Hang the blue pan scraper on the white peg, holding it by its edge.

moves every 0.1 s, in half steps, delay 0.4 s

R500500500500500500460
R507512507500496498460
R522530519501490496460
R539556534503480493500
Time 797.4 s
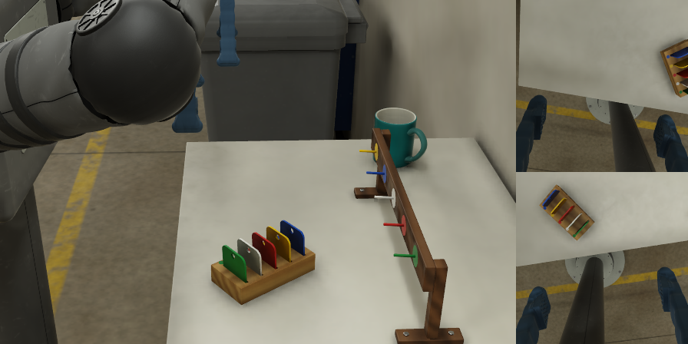C529 R480601474500600500505500400124e478555392 L489610552500600500505500400124e473579627

R553578547505472491460
R562594554504468489471
R565600559506466487500
R565604559506464487500
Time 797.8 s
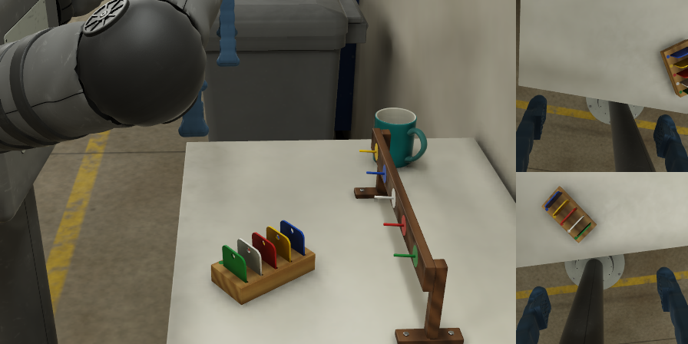C529 R483605477502600501510500401103e480557394 L489610552500600500505500400124e473579627

R565604558505464485500
R565606556505464485500
R563608556505464485500e528570530
R560610552508464486500
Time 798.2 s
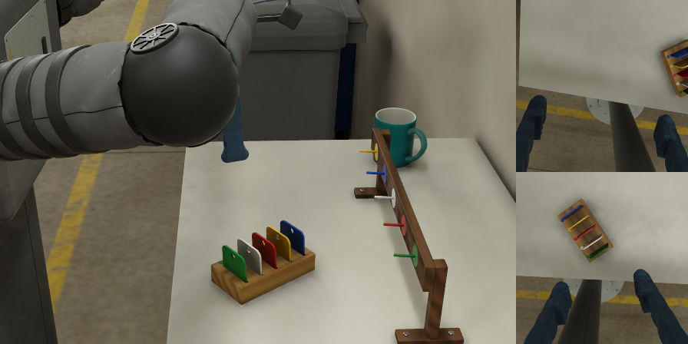C529 R493620485507600503527501404074e485563399 L489610552500600500505500400124e473579627

R556614551508464486500
R545602539506470489500
R529582527
R517552515503492493500
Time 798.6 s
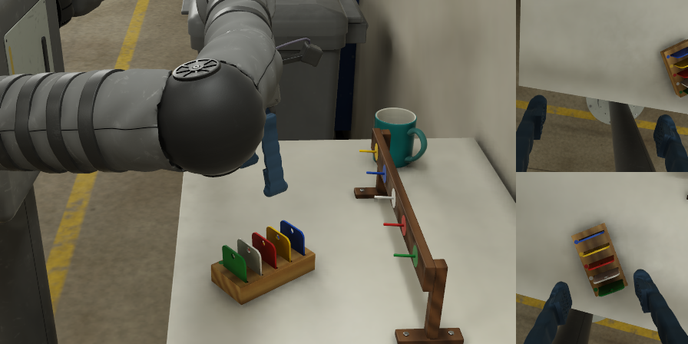C529 R505641496514599509550501413074e492576407 L489610552500600500505500400124e473579627

R507526507
hold
hold
R500500500500500500500
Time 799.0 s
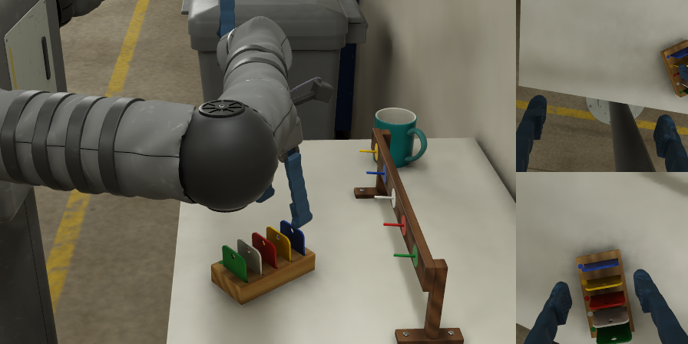C529 R511655501516598513561501421074e494584409 L489610552500600500505500400124e473579627

hold
R500506502
R505522503500498500500
R507542505
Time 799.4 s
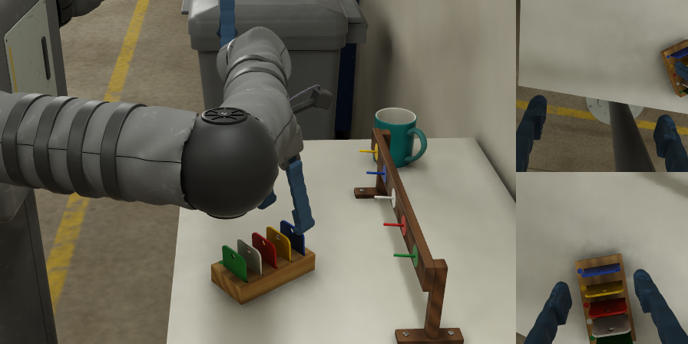C529 R511657502518597514561500421074e494586410 L489610552500600500505500400124e473579627

R511556506
R512560508e502542512
R510550508
R507540505
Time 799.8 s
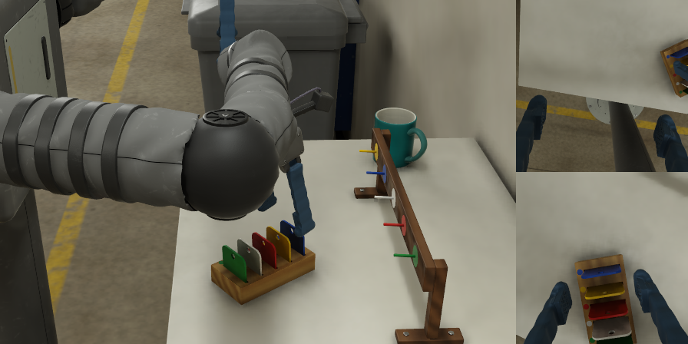C529 R512660502517597514562500421074e494588410 L489610552500600500505500400124e473579627

R502522502500500500500
hold
hold
R500500500500500500470
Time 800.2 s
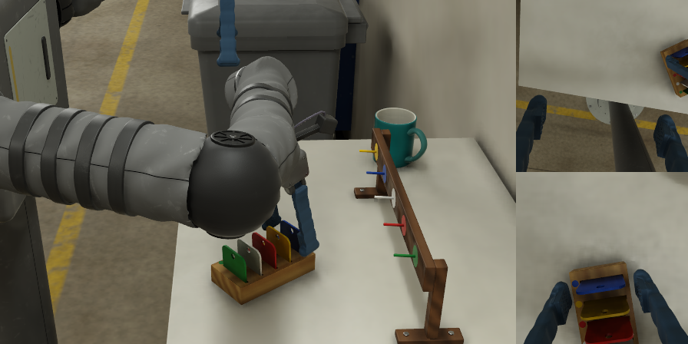C529 R514669504517598514562500421074e494594412 L489610552500600500505500400124e473579627

hold
hold
hold
hold
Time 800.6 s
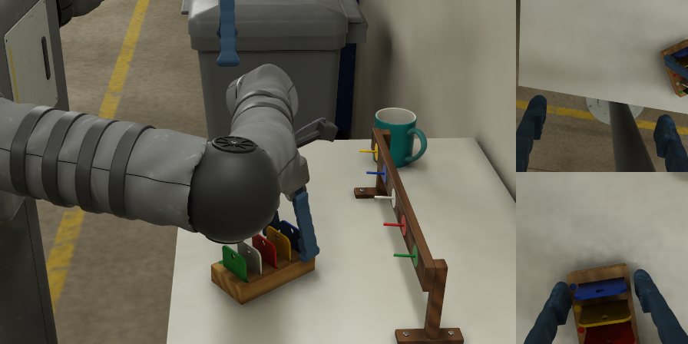C529 R514670504517598514562500421074e494595412 L489610552500600500505500400124e473579627

hold
hold
hold
R500480502496500503500
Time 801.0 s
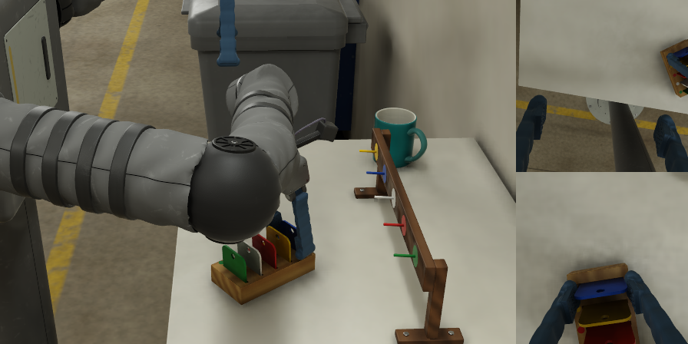C529 R514670504517598514562500421053e494595412 L489610552500600500505500400124e473579627

R500460502493502507500
R502444502492506510500
R506442501492514512500
R522450500494522509500
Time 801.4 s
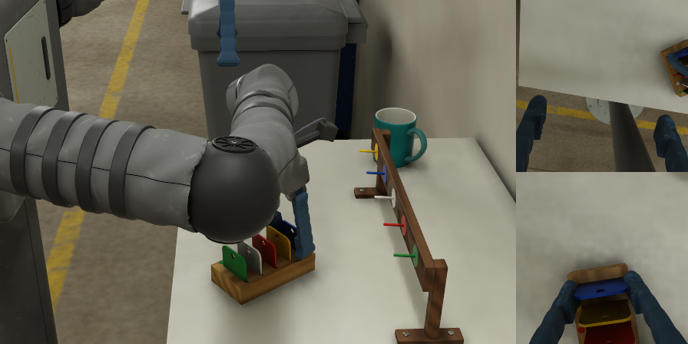C529 R514670504517598513562500421053e495594413 L489610552500600500505500400124e473579627

R539460503497530507500
R556474506498538502500
R566484507500542500500e508500531
R571492510500544500500
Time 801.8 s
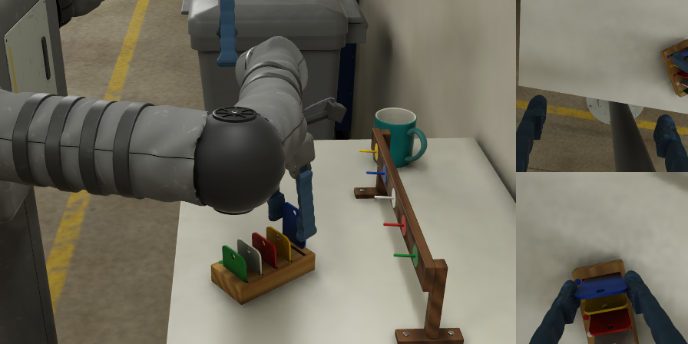C529 R515660504512599508556500417053e496587416 L489610552500600500505500400124e473579627

R573496509500544500500
R569500512500544498500
R563504513500540498500
R555506513500534498500
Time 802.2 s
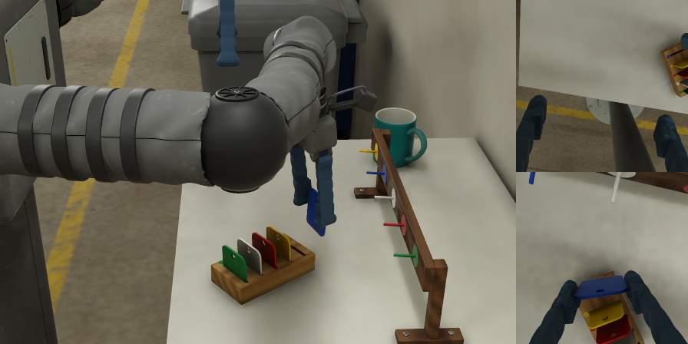C529 R526657505511599504535500406053e497586422 L489610552500600500505500400124e473579627

R545504510500526498500
R527502505500516498500
hold
hold
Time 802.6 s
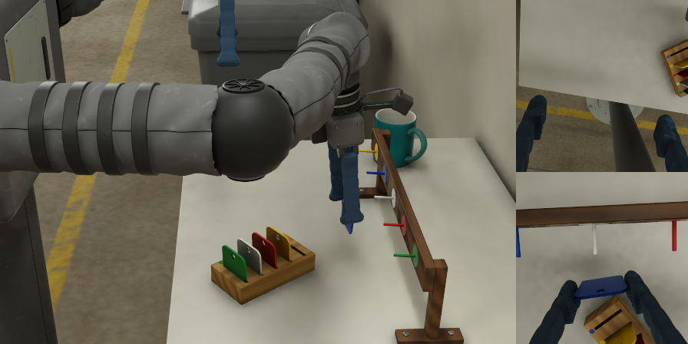C529 R537657507512599501511500401053e498586429 L489610552500600500505500400124e473579627

hold
hold
R504502499
R508502501
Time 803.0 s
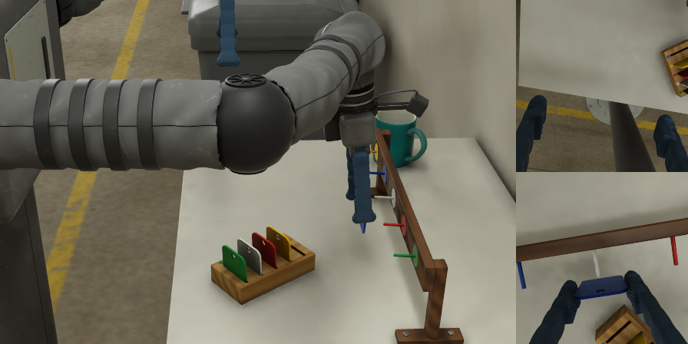C529 R541657508513599500504500400053e498586432 L489610552500600500505500400124e473579627

R510502500
R510502500
R510502500
R510502500
R510500500
R510500500
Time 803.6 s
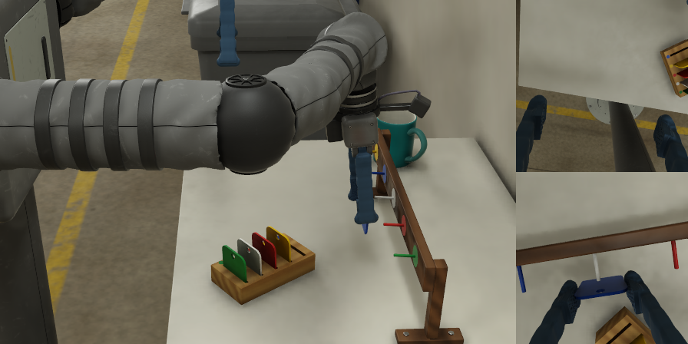C529 R542658508513599500504500400053e498587432 L489610552500600500505500400124e473579627

R512500500
R513500502
R513502502
R512502500
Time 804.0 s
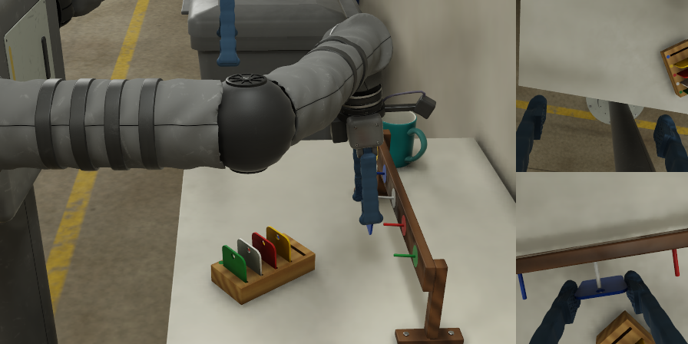C529 R544658508513599500504500400053e499587433 L489610552500600500505500400124e473579627

R510502500
R510500500
R512502500
R512502500
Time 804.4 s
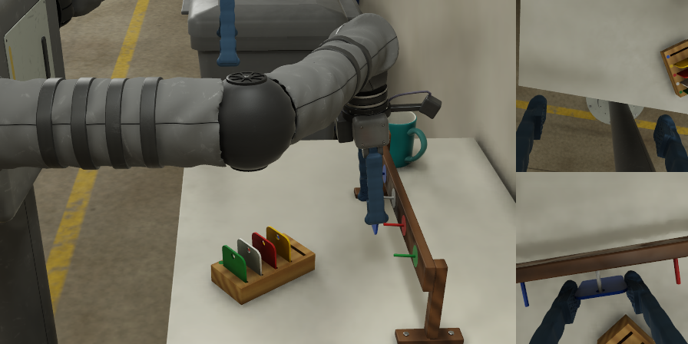C529 R546658508513599500504500400053e499587434 L489610552500600500505500400124e473579627

R508504501
hold
R502502500
hold
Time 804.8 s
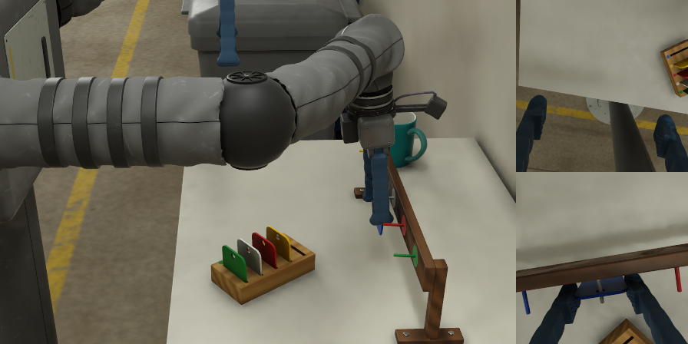C529 R548658508513599500504500400053e499587435 L489610552500600500505500400124e473579627

hold
R500500500500502500522
hold
hold
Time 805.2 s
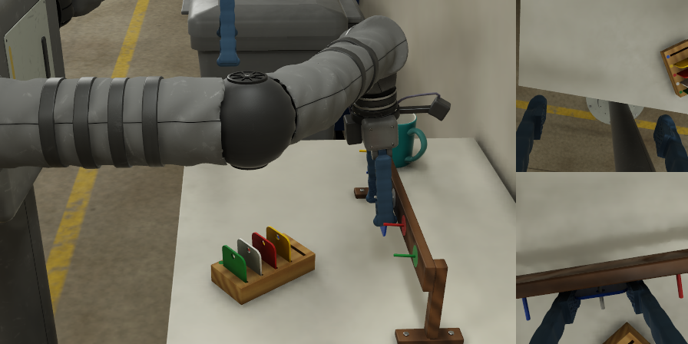C529 R549659508513599500504500400053e499587436 L489610552500600500505500400124e473579627

hold
hold
hold
R496494501
R490480500
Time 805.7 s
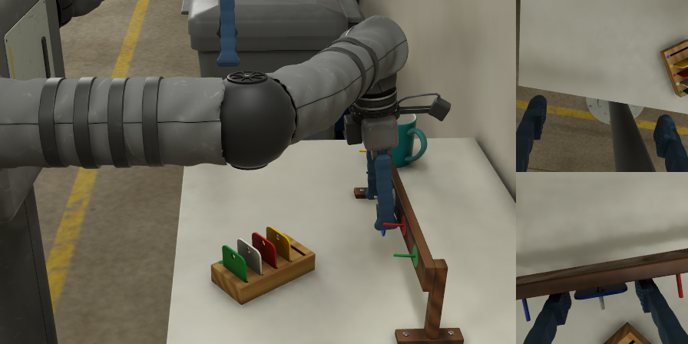C529 R549659508513599500503500400075e499587436 L489610552500600500505500400124e473579627

R482458499e500480486
R471434499e497466482
R463418498
R461412499
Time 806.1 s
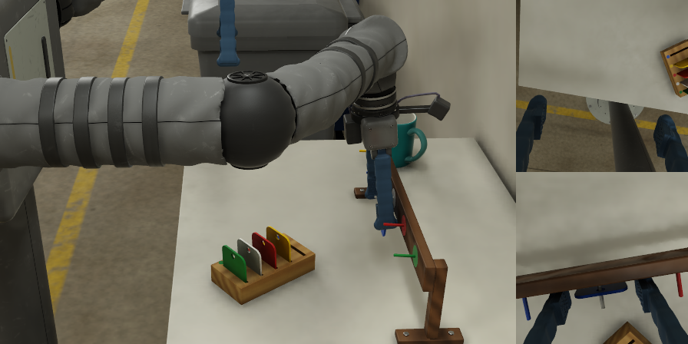C529 R548658508513599500503500400075e499587435 L489610552500600500505500400124e473579627

R465424498500500502500
R473444499
R484464499
hold
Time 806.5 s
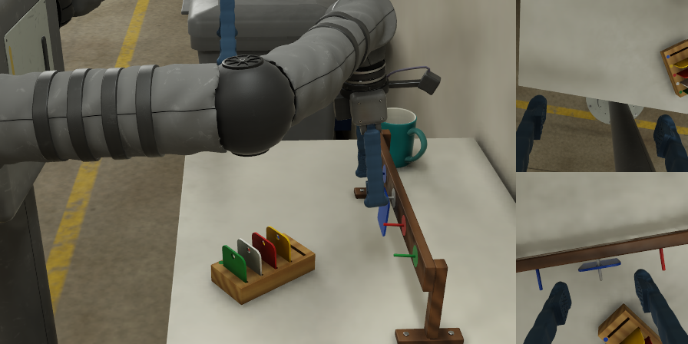C529 R542645508513599500503500400075e498579432 L489610552500600500505500400124e473579627

hold
hold
hold
hold
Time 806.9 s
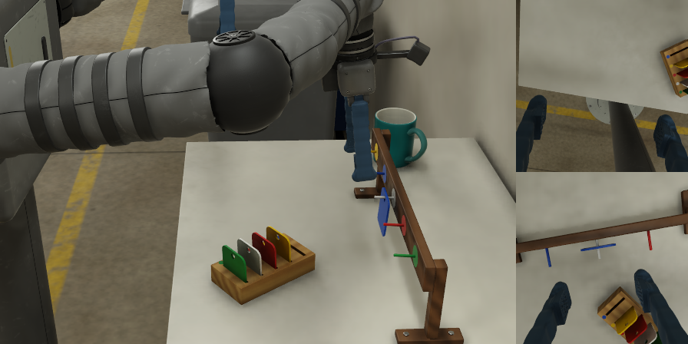C529 R539637508513599501503500400075e497575431 L489610552500600500505500400124e473579627

hold
hold
hold
hold
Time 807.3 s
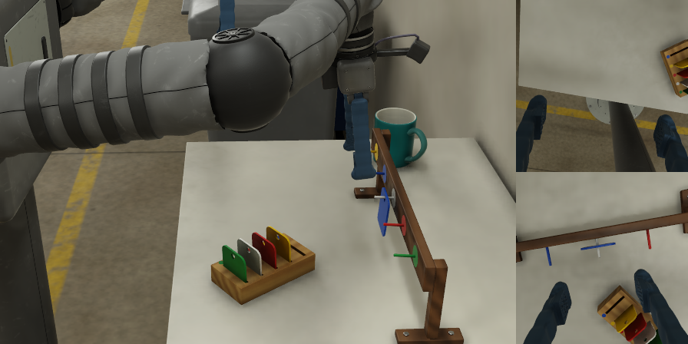C529 R539637508512599500503500400075e497574431 L489610552500600500505500400124e473579627

hold
hold
hold
hold
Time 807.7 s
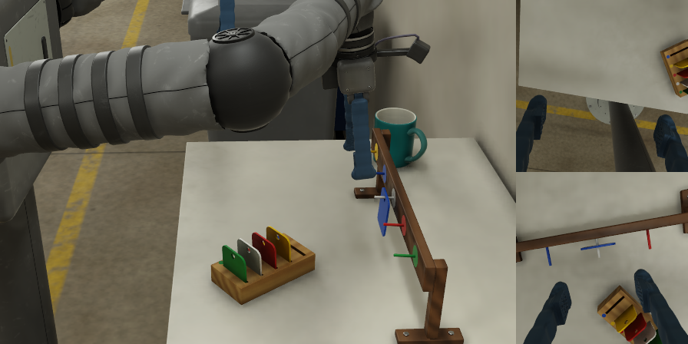C529 R539637508512599500503500400075e497574431 L489610552500600500505500400124e473579627

done
